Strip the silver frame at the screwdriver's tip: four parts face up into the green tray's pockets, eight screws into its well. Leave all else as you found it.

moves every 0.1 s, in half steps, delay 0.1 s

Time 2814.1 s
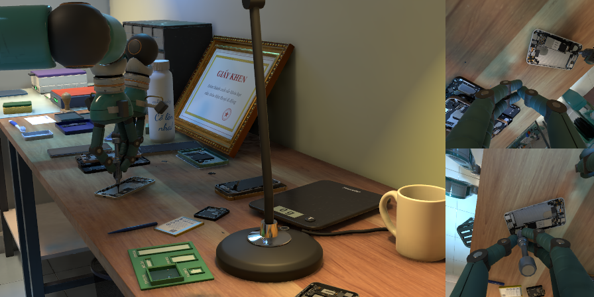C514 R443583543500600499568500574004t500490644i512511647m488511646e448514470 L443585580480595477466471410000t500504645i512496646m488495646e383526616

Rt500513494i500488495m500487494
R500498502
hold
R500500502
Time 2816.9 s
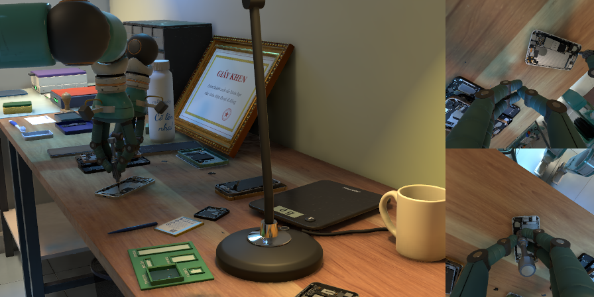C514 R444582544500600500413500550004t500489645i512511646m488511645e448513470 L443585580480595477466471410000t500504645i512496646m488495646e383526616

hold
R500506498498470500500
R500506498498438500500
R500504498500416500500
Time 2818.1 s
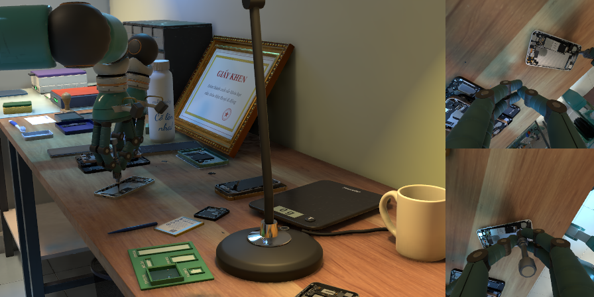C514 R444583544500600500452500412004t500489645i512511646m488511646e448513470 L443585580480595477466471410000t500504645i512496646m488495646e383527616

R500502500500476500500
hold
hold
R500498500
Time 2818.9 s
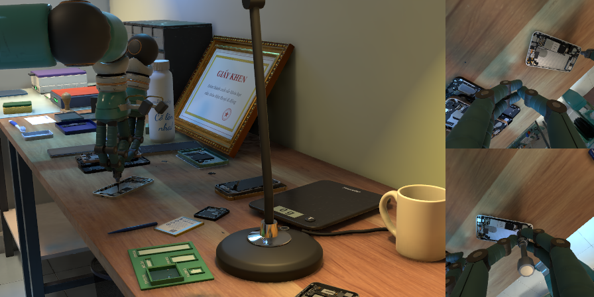C514 R444582544500600500469500405004t500489645i512511646m488511646e448513470 L443585580480595477466471410000t500504645i512496646m488495646e383527616

R494500503
hold
R498504500
R500504500
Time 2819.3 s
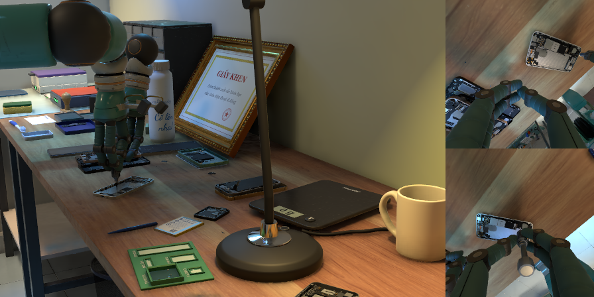C514 R443582545500600500469500405004t500489645i512511646m488511646e448513471 L443585580480595477466471410000t500504645i512496646m488495646e383527616

R500504500
R500504500
R500506500
hold
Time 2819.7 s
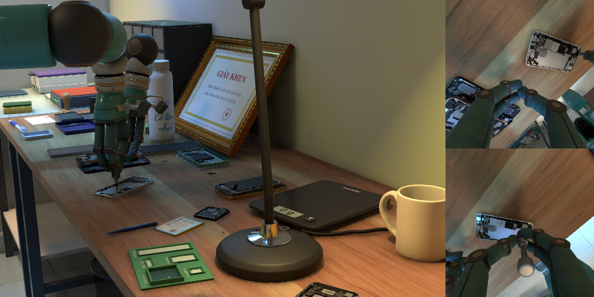C514 R443582545500600500469500405004t500489645i512511646m488511646e448514471 L443585580480595477466471410000t500504645i512496646m488495646e383527616

hold
hold
hold
hold
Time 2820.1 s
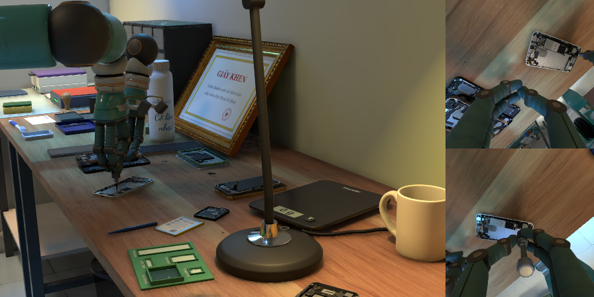C514 R443582545500600500469500405004t500489645i512511646m488511646e448514471 L443585580480595477466471410000t500504645i512496646m488495646e383527616

hold
hold
hold
hold
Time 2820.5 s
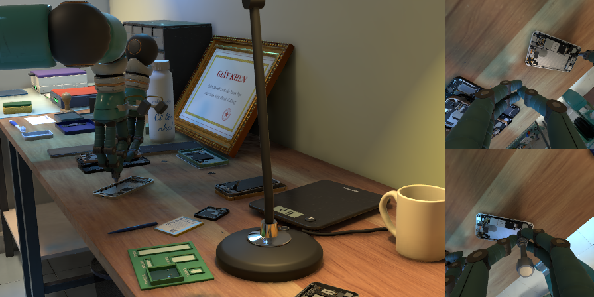C514 R443582545500600500469500405004t500489645i512511646m488511646e448514471 L443585580480595477466471410000t500504645i512496646m488495646e383527616

hold
R500500500
R500496500
hold
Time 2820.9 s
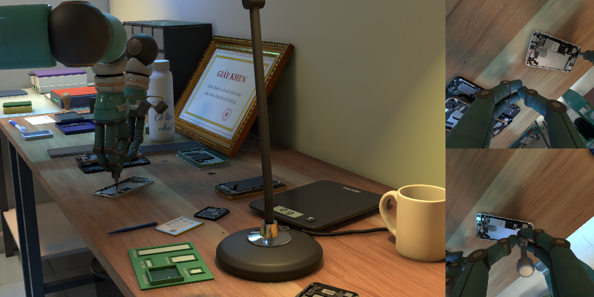C514 R443582545500600500469500405004t500489645i512511646m488511646e448514471 L443585580480595477466471410000t500504645i512496646m488495646e383527616

hold
R500500500
R500502500
R500504500
R500506500
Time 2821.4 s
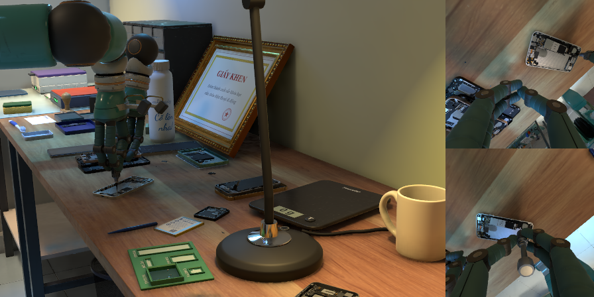C514 R443582545500600500469500405004t500489645i512511646m488511646e448514471 L443585580480595477466471410000t500504645i512496646m488495646e383527616

hold
R500506498
hold
hold
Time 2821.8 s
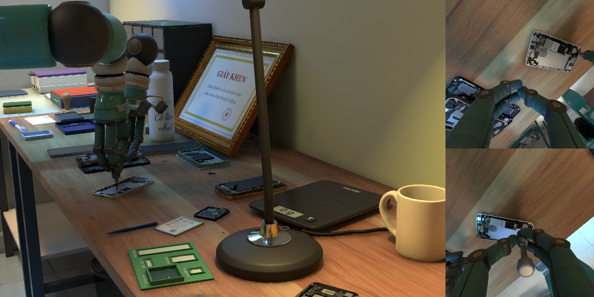C514 R443582545500600500469500405004t500489645i512511646m488511646e448514471 L443585580480595477466471410000t500504645i512496646m488495646e383527616

hold
hold
hold
hold
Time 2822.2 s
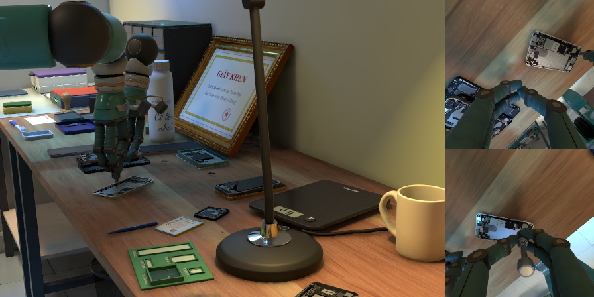C514 R443582545500600500469500405004t500489645i512511646m488511646e448514471 L443585580480595477466471410000t500504645i512496646m488495646e383527616

R500500500
R500496500
R500496500
hold
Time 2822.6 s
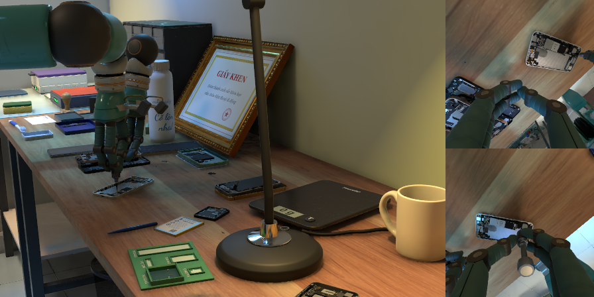C514 R443582545500600500469500405004t500489645i512511646m488511646e448514471 L443585580480595477466471410000t500504645i512496646m488495646e383527616

R498500500
R500502500
R500504500
R500504500
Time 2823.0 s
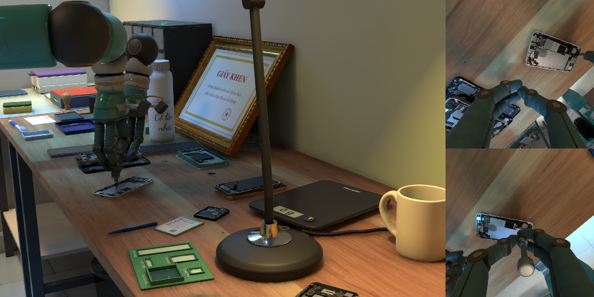C514 R443582545500600500469500405004t500489645i512511646m488511646e448514471 L443585580480595477466471410000t500504645i512496646m488495646e383527616

R500504500
R500506500
hold
hold
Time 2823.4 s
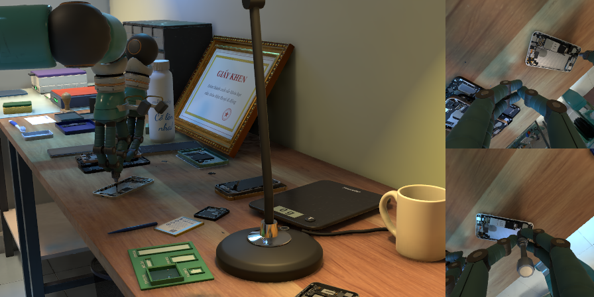C514 R443582545500600500469500405004t500489645i512511646m488511646e448514471 L443585580480595477466471410000t500504645i512496646m488495646e383527616

hold
hold
hold
hold
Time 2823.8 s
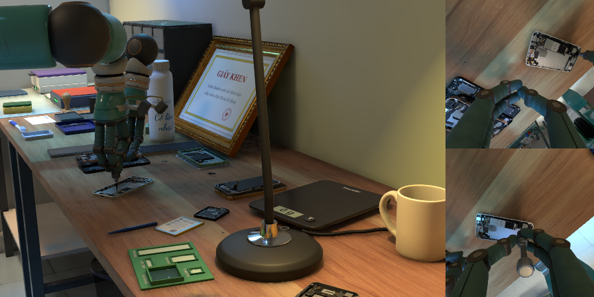C514 R443582545500600500469500405004t500489645i512511646m488511646e448514471 L443585580480595477466471410000t500504645i512496646m488495646e383527616

R500504500
R500502500
R500500500
R500498500
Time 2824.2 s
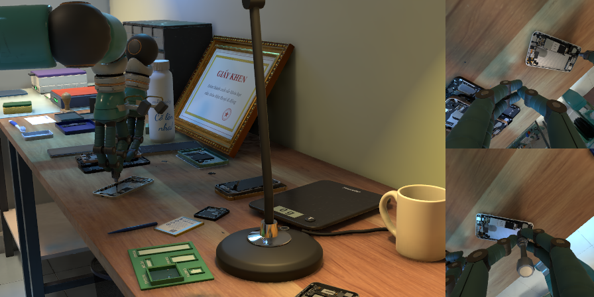C514 R443582545500600500469500405004t500489645i512511646m488511646e448514471 L443585580480595477466471410000t500504645i512496646m488495646e383527616

R500496500
R500492500
R500490500
R500490500500508500500
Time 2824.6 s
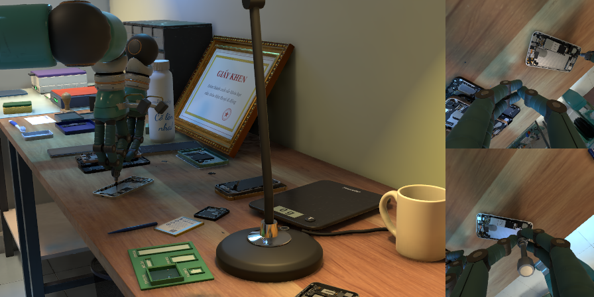C514 R443581545500600500469500405004t500489645i512511646m488511646e448513471 L443585580480595477466471410000t500504645i512496646m488495646e383527616

R500494500500542500500e500490498
R500496498500580500500
R500498498500598500500
R500500498500602500500
